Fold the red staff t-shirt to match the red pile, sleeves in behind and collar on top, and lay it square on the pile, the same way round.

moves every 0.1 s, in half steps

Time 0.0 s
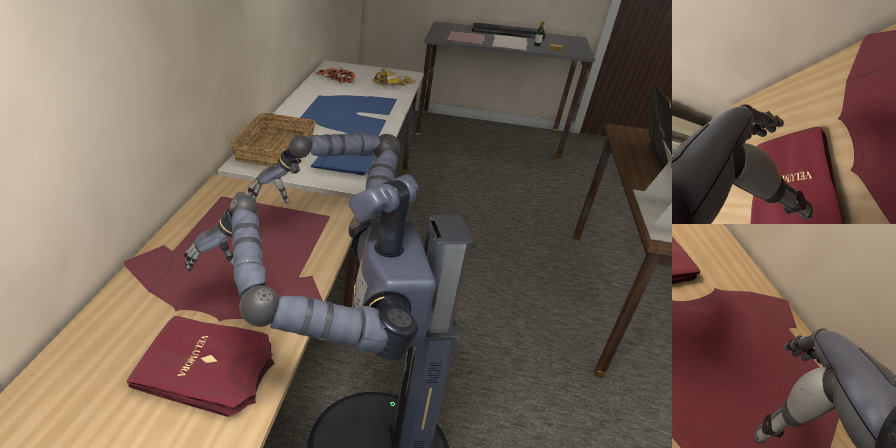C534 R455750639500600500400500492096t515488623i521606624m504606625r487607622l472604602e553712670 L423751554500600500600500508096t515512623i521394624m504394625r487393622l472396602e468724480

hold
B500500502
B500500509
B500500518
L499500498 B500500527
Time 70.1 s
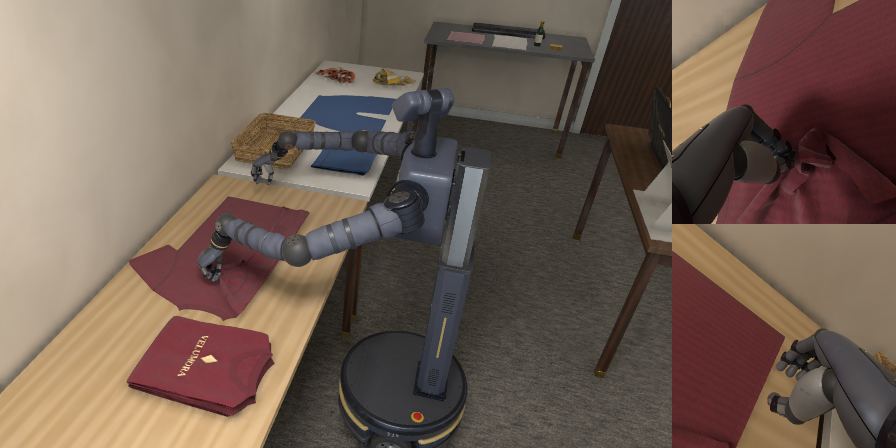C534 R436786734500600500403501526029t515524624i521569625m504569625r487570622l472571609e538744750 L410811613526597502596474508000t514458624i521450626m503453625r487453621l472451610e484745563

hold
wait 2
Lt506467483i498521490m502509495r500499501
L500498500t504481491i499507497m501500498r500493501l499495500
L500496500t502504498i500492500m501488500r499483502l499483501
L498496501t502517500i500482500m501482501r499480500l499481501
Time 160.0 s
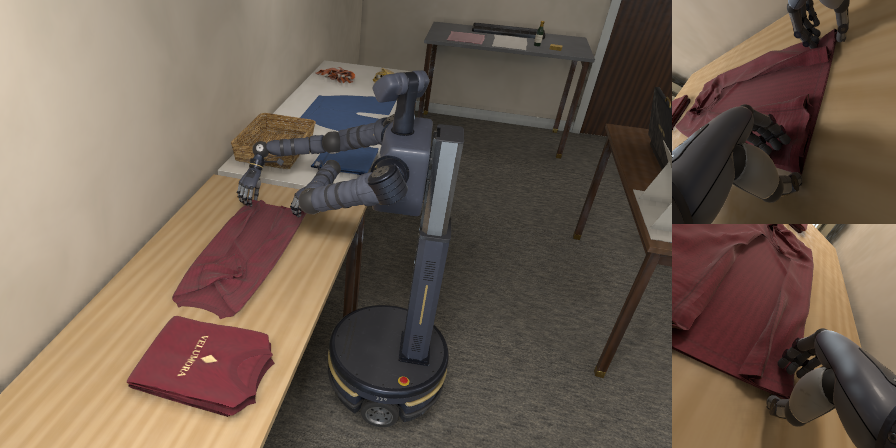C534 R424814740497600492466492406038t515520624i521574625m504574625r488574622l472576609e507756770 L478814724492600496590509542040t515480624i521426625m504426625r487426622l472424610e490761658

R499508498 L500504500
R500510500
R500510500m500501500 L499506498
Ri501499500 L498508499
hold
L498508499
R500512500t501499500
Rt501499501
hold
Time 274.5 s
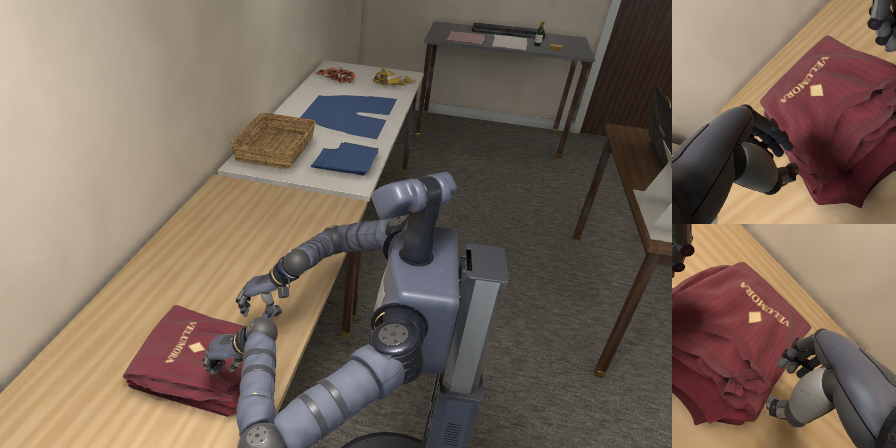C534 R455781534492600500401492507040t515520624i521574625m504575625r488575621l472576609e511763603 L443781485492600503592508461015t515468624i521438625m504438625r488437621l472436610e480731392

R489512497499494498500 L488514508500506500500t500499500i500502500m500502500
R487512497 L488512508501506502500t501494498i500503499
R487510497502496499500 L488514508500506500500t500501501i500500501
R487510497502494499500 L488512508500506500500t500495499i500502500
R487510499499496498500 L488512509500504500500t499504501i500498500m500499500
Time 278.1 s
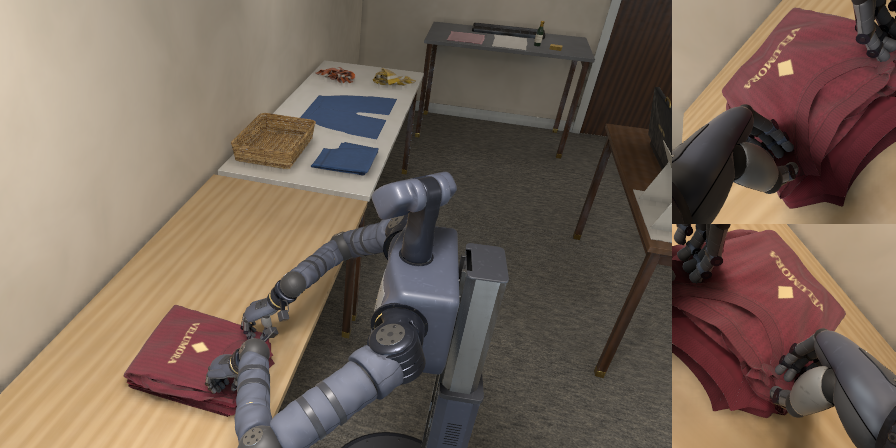C534 R457803532499600500400499500014t515533624i521563626m504561625r488561621l472563609e519769604 L443803487500600501588500453014t515467624i521438626m504439625r488438621l472437610e479739397

R515504502i500498499m500498500 L510502497
R515504500i500498499 L508502498i500502500
R513504501i500497499 L508502498m500501501
R511504501 L508502498
R511504501m500498499 L506502498i500502499
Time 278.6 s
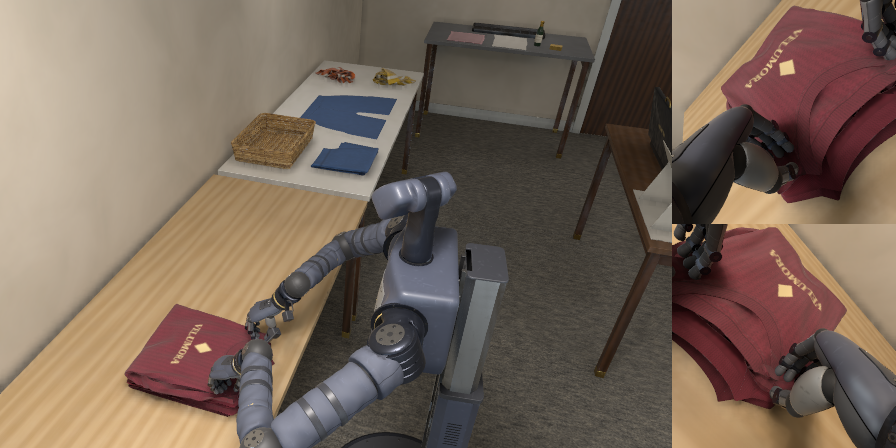C534 R459803532499600500400499500013t515533624i521561625m504561626r488561621l472563609e520770605 L445803487500600501588501453014t515467624i521439626m504438626r488438621l472437610e479740396

Lm501502499
L504504499
Lm501503499
R504502499 L502502499m500502500
hold
Li500499500
hold
Ri500498500
R502498499 L502500499
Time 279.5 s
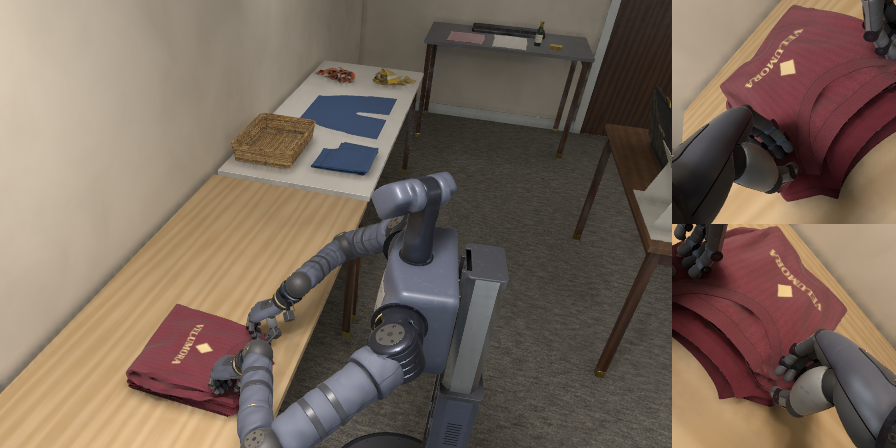C534 R460803532499600500400499500013t515533624i521561625m504561625r488561621l472563609e521770605 L445803487500600501588500453013t515467624i521439625m504440625r488438621l472437610e480740396

R502492499 L502496499m499501499
R502486499 L502492499
R500480500 L500488500498500501500
R500478500499500498500m500501500 L500482500
R500480500501498498500i500501500 L500478500m500499500
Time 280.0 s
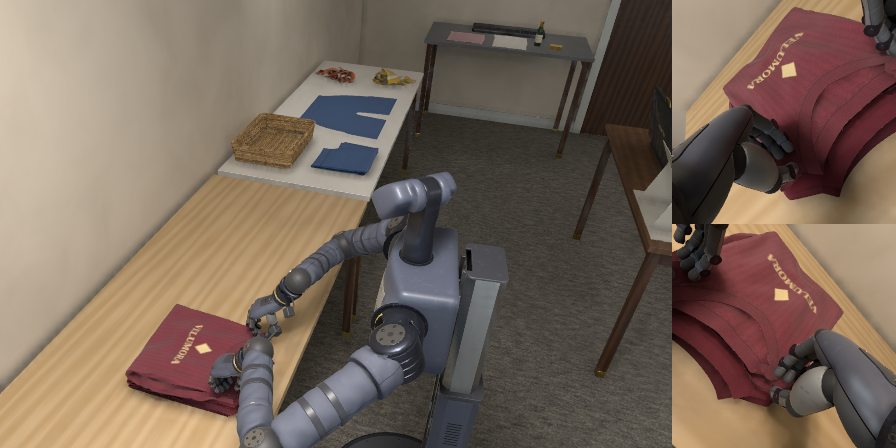C534 R460799532500600500400500500012t515533624i521559625m504560625r488561621l472563609e519769604 L445801487500600500588500453013t515467624i521439625m504441625r488438621l472437610e479739396

R499482498502496499500 L499474498m500499501
R499484496500492500500 L499470498499498498500
R498486494500490500500i500501500 L495466497
R496486495500490500500 L492464494500500500500
R495488491500490500500 L489460491e500470492
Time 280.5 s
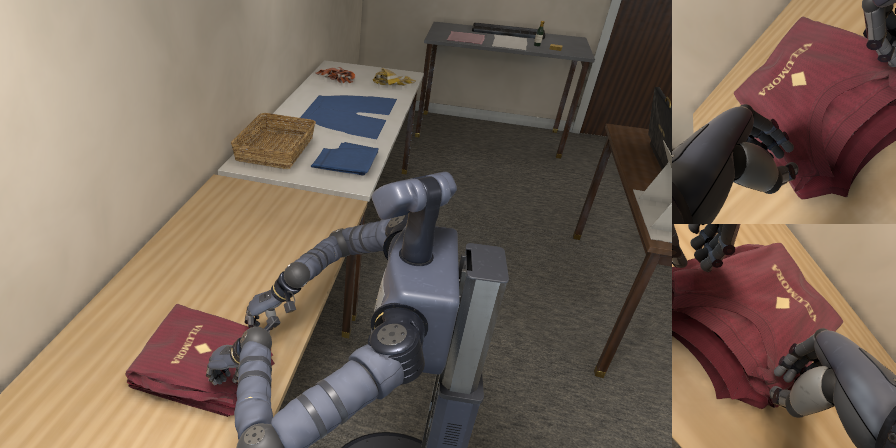C534 R460795531501600500400501492013t515533624i521561625m504561625r488561621l472563609e517767605 L444792486500600500589500454013t515467624i521439625m503439626r488438621l472437610e479735394

R493490489500490500500 L485456490
R495492489500490500500 L482452488
R493492489498492501500 L482452486
R493494489498492501500 L480452489
R495496489500492500500 L480454489
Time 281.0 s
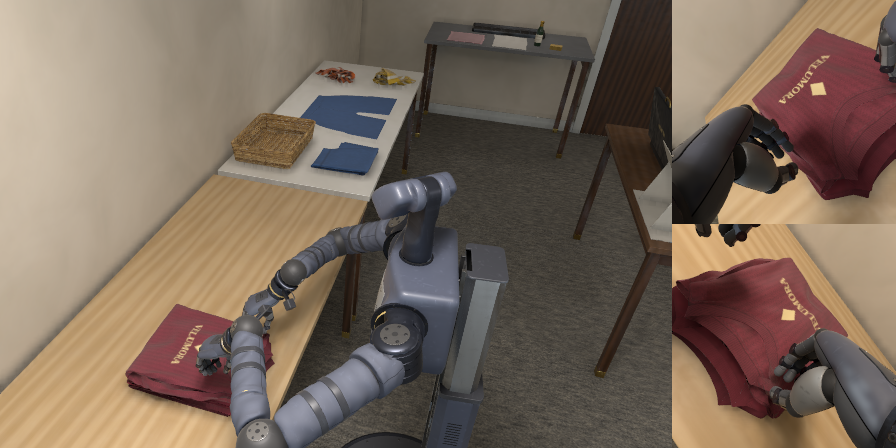C534 R458793528501600500401501484013t515533624i521561625m504561625r488561621l472563609e515766604 L440779482500600500589499454013t515467624i521439625m503440626r488438621l472437610e480727392

R495498489500492500500 L482456488
R495500489500494500500 L485462490
R496500493500496500500 L490474492
hold
hold
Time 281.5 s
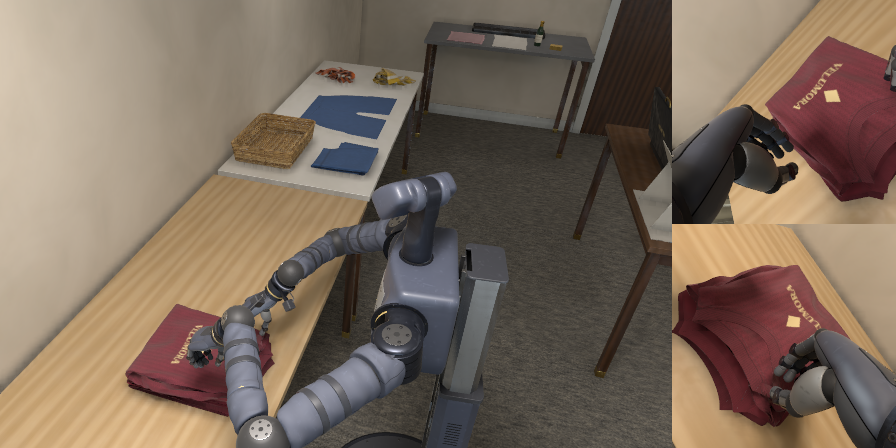C534 R457792526501600500402501479013t515533624i521561625m504561625r488561621l472563609e513765603 L436771480500600500589500454013t515467624i521439625m503440626r488438621l472437610e480723391

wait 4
L501502502
hold
L500500500
hold
R498500499501500502500
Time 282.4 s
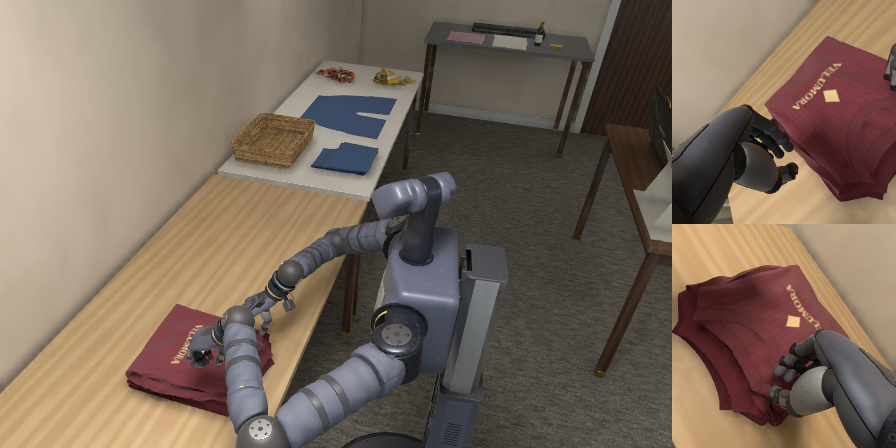C534 R457792526501600500402501479013t515533624i521561625m504561625r488561621l472563609e513765603 L436771480500600500589499454013t515467624i521439625m503439626r488438621l472437610e480724391

R489502491498498509500
R483506482496498516500
R481508482495498520500
R483510484495496520500e511510501
R491510490495496520500e516508506
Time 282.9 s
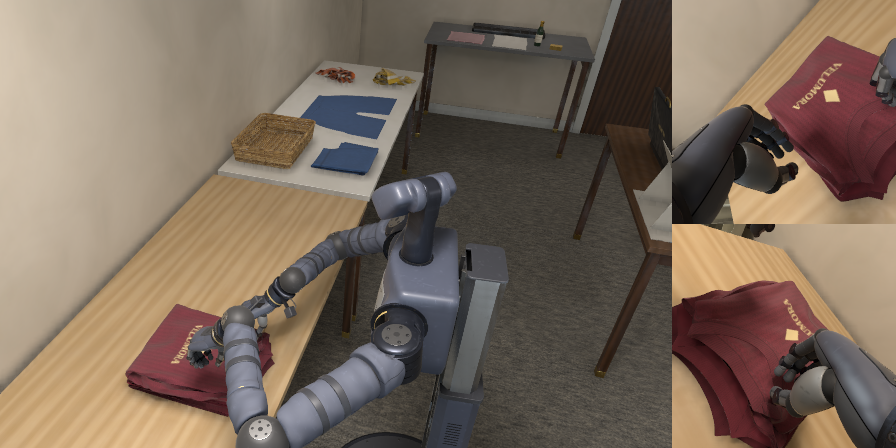C534 R452794522487599497404486477013t515533624i521561625m504561625r488561621l472563609e515768602 L436771480500600500589499454013t515467624i521439625m503440626r488438621l472437610e480724391

R495510495496498518500
R499512498497500511500
R500514500499500504500
R502516499
R502516501
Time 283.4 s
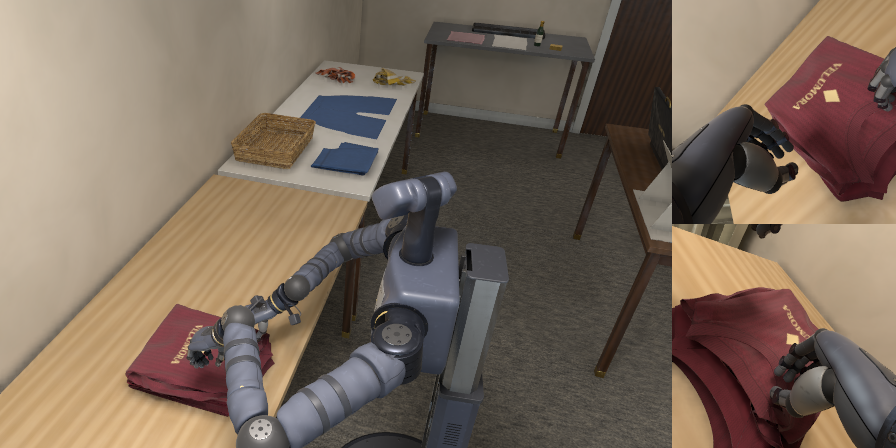C534 R451798521478597495406478476013t515533624i521561625m504561625r488561621l472563609e519770603 L436771480500600500589499454013t515467624i521439625m503440626r488438621l472437610e480723391

R502512501
R502508501
R505504503
R507500502
R509498504
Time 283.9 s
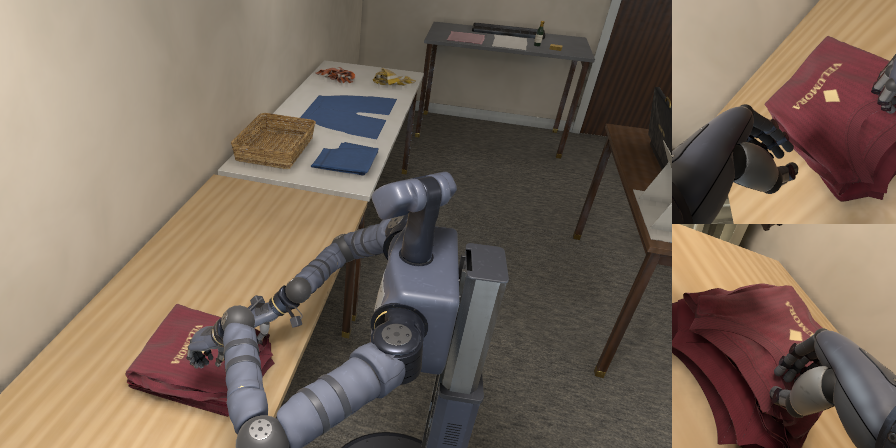C534 R452799522478597495406478476013t515533624i521561625m504561625r488561621l472563609e520771603 L436771480500600500589499454013t515467624i521439625m503439626r488438621l472437610e480723391

R509498504
R511498503
R512498505
R512498505
R514500505
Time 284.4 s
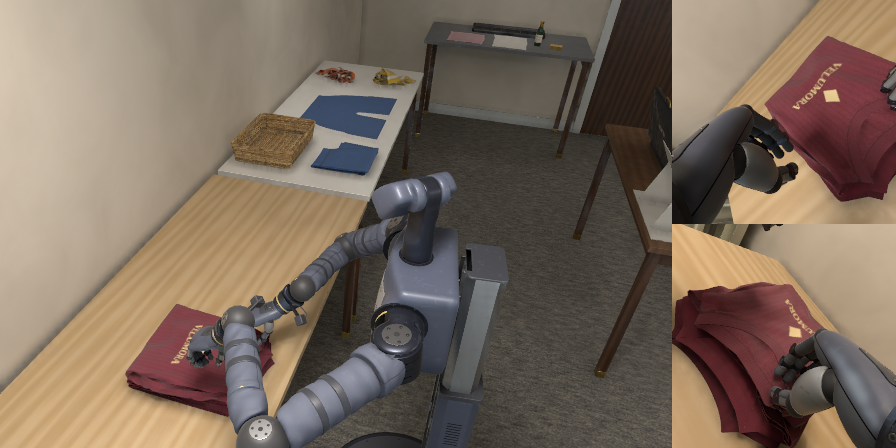C534 R455799523478597495405478476013t515533624i521561625m504561625r488561621l472563609e522771605 L436771480500600500589499454013t515467624i521439625m503440626r488438621l472437610e480723391

R514500505
R514500505
R514500505
R514500505
R516500504
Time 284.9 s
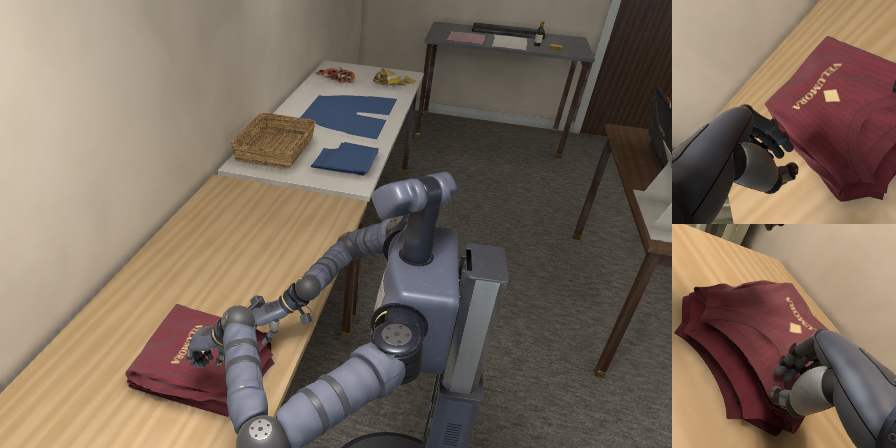C534 R459799524478597495406478476013t515533624i521561625m504561625r488561621l472563609e525771607 L436771480500600500589499454013t515467624i521439625m503440626r488438621l472437610e480723391

R516500504
R514500505
R514500505
R512500507
R512498507
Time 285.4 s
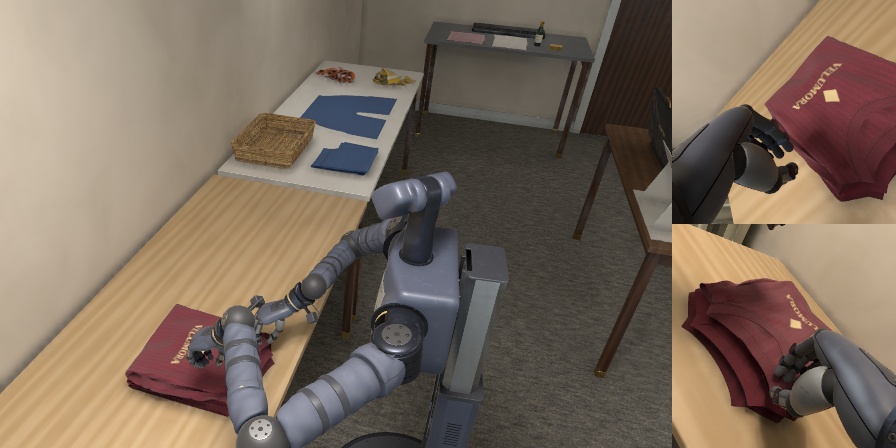C534 R463799526478597495405478476013t515533624i521561625m504561625r488561621l472563609e528771609 L436771480500600500589499454013t515467624i521439625m503440626r488438621l472437610e480723391

R510494506
R508492506
R506486507
R506480507e495484512
R505476509e495484512
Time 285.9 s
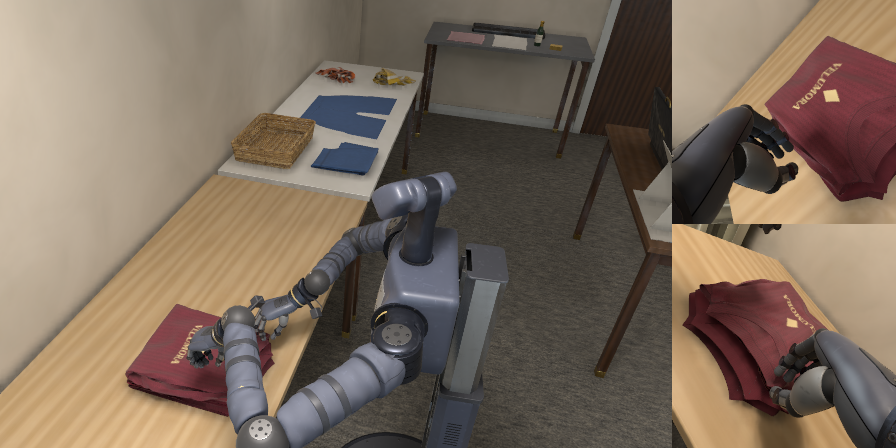C534 R465796528478597495406477476013t515533624i521561625m504561625r488561621l472563609e528769611 L436771480500600500589499454013t515467624i521439625m503439626r488438621l472437610e480723391

R505476509e496488507
R500476508501504496500
R496476509500510492500
R496474509500510492500
R493472512502510493500
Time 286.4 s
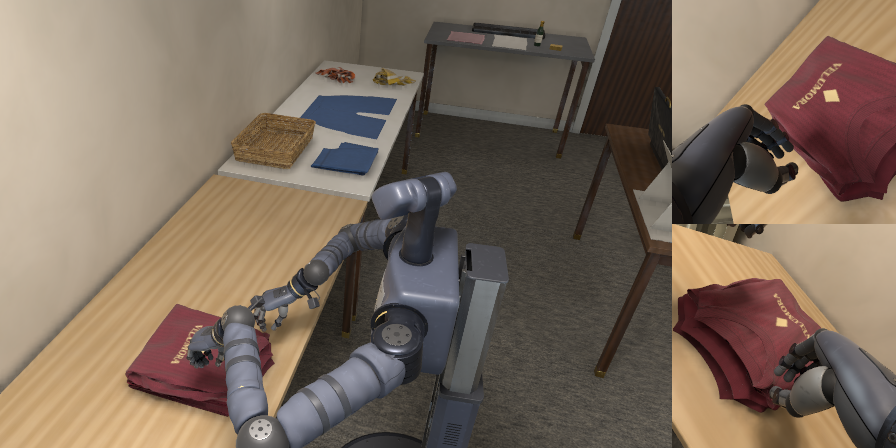C534 R465789530482598496403482481013t515533624i521561625m504561625r488561621l472563609e525766611 L436771480500600500589499454013t515467624i521439625m503439626r488438621l472437610e480724391

R490472515502510491500
R486470516502512491500
R483468515502512491500
R479466516500510492500
R478466518500510492500
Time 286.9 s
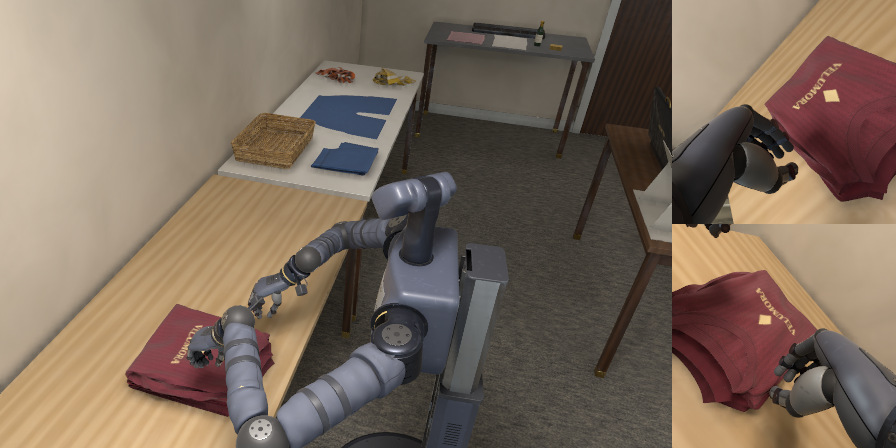C534 R461781535490599498401490492013t515533624i521561625m504561625r488561621l472563609e518762609 L436771480500600500589499454013t515467624i521439625m503439626r488438621l472437610e480724391

R476464519502510491500
R474462519502510491500
R476464519500510494500
R486480510
R495494504
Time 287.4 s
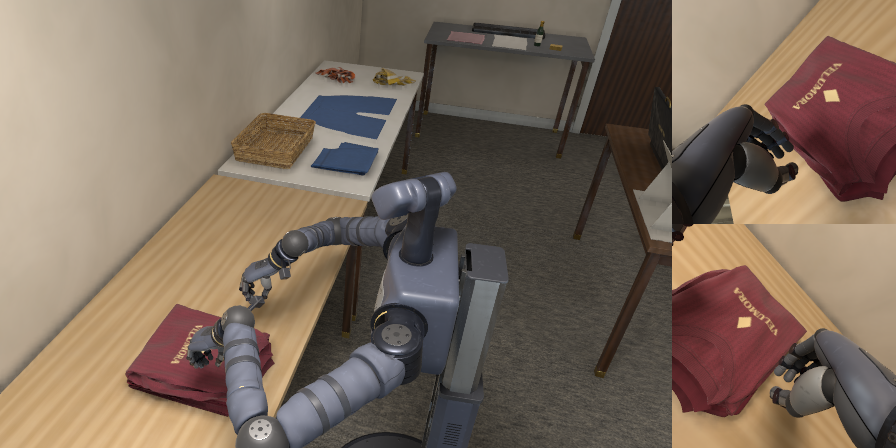C534 R456772539496600499400496500013t515533624i521561625m504561625r488561621l472563609e512758608 L436771480500600500589499454013t515467624i521439625m503439626r488438621l472437610e480724391

hold
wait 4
R500502500
hold
hold
Rt500499500i500501500m500501500r500501500l501501500 Lt500501500i500499500m501498500r500499500l500499500
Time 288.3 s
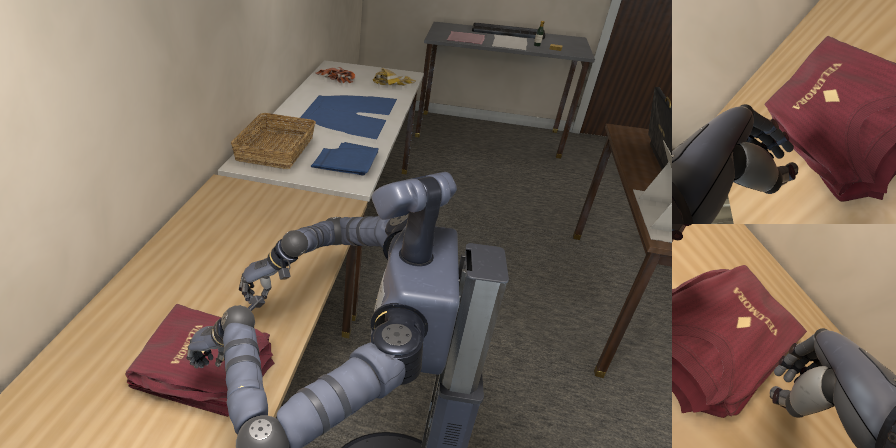C534 R456772540496600500400496500013t515533624i521561625m504561625r488561621l472563609e512758608 L436771480500600500589499454013t515467624i521439625m503439626r488438621l472437610e480724391

R502494506501500498500t500491500i500509500m500510500r500510500l501509500 L499494496t500509500i500491500m501490500r500491500l500492500
R503488512501502498500t500483500i500518500m500517500r500513500l501514500 L498490492499498498500t500518500i500482500m500487499r500483500l499484500
R502486516499502498500t500476500i500522500m500522500r500518501l499523500 L497486488t500524500i500477500m500476500r500477500l498477500
R503484518499502498500t500473500i500526500m500523501r500523501l499525497e504484514 L498484486t500527500i500474500m500473500r500474500l499476497
R502482522499502496500t500479500i500520500m500519500l500518496 L498482486499498498500t500520500i500481500m500478500r500483500l501483496
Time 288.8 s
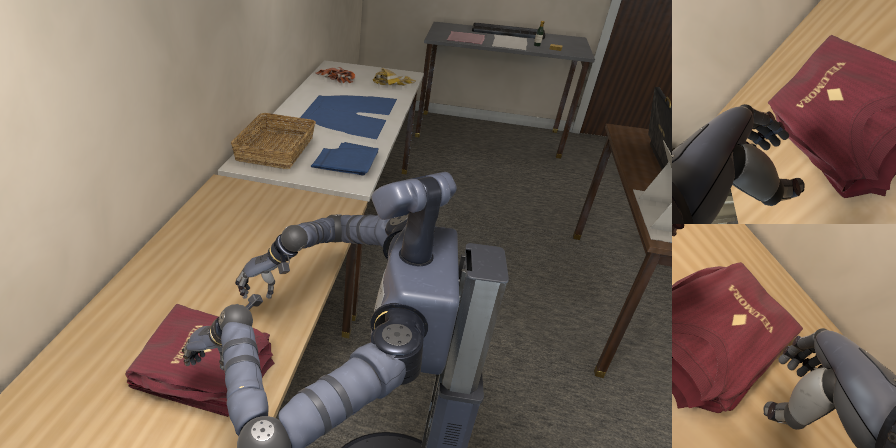C534 R456769543498600500400498501061t515509625i521585626m504584626r488582623l472588609e512755610 L436768478501600499589498454062t515492625i521414626m504415626r488414622l470411610e481722389

R502480522499502496500m500513500r500516499l501509496 L496480485i500489500r500489500l502491496
R502480524501504496500r500508499 L496480485497498497500
R503478526501504496500l500502499 L497480482497496497500
R503478526 L497478482
R503476526499504496500e507492511 L495478483499498498500e508482492
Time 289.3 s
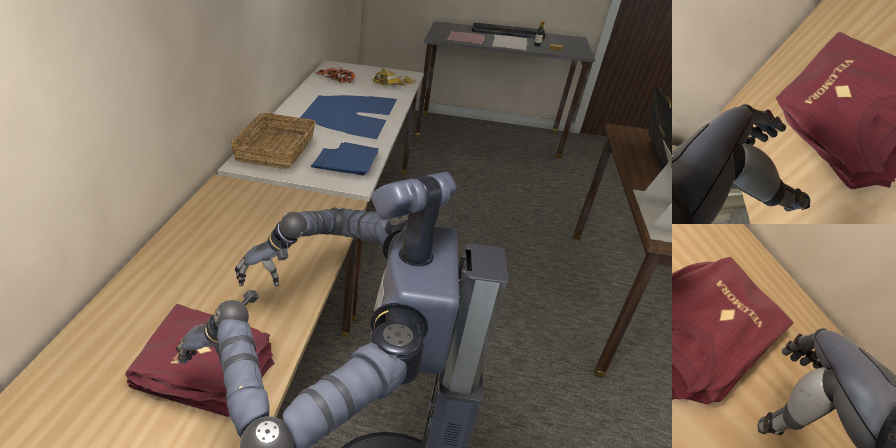C534 R457764550502600500400502504086t515496625i521597626m504597626r488597622l473596607e514751614 L435763473504600498590496457085t515503625i521403625m504403625r487403622l473406607e483720387

R505476528501504496500e503480510 L495476481499496496500
R503476528501504496500e504474515 L497476480499496496500
R503476528501504496500e508470521 L497478480499498496500
R503474528499502496500e513464525 L495476481497498497500
R503474528499502496500e512466522 L497476480497498497500
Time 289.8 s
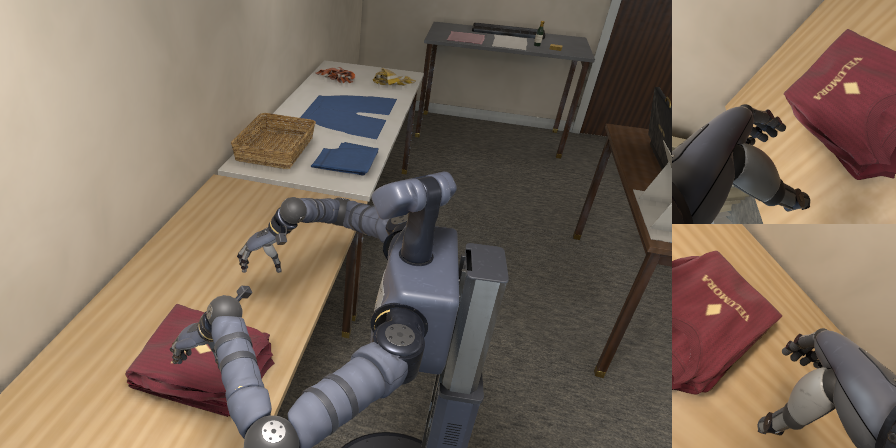C534 R458757557506600500400506507086t515496625i521597626m504597626r488597622l473596606e516744618 L434756468507600497591492459085t515503625i521403625m504403625r487403622l473406607e485716385

R504476530500504494500e512468522 L497474480499496498500
R503476528500504494500e512464520 L495476481499496498500
R503476526499504496500e513470517 L495478481499498496500
R503478526499504498500 L495478481497498497500
R503478526501502496500 L497478482
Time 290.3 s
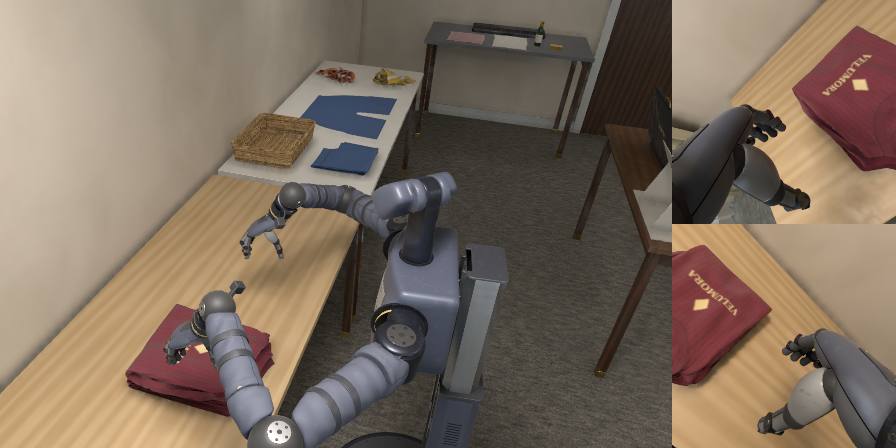C534 R459750565510600499401510511086t515496625i521597626m504597626r488597622l473596606e519736623 L433750462510599496592489462085t515503625i521403625m504403625r487403622l473406607e487713384

R502478524501502496500 L498480484499498498500
R502480522499504498500e511478511 L498482484499496496500
R504482522499502498500e516474514 L496482485
R503484520499502496500e511478509 L497484488499498498500
R503486518 L499488490
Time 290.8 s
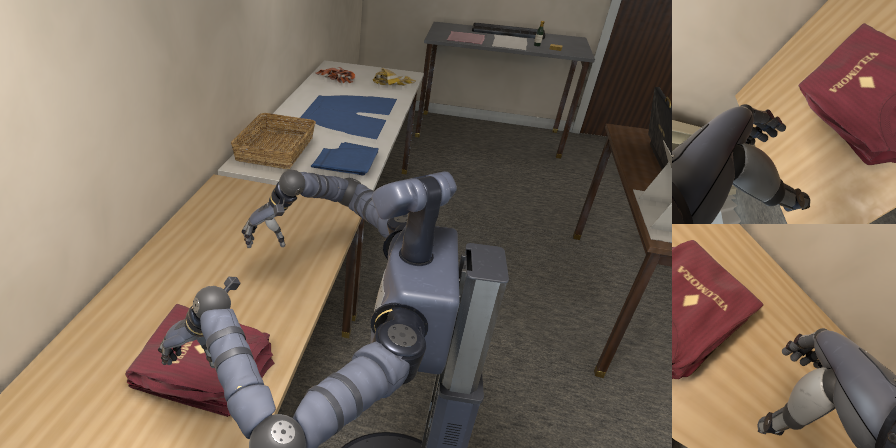C534 R460745571513599498402513513086t515496625i521597626m504597626r488597622l473596606e522731626 L432745458512599495592487464085t515503625i521403625m504403625r487403622l473406607e488712383

R502488514501502498500 L497490490
L498492494
hold
R500500500 L500500500
hold
